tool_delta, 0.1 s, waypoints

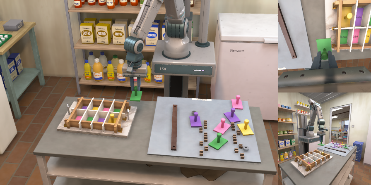R -41 848 1374, 0 100 0, -99 0 14, 18. Base. Camera 1009, -2 54 84, 100 3 0

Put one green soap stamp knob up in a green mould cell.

R515579513499501501482 B500500500
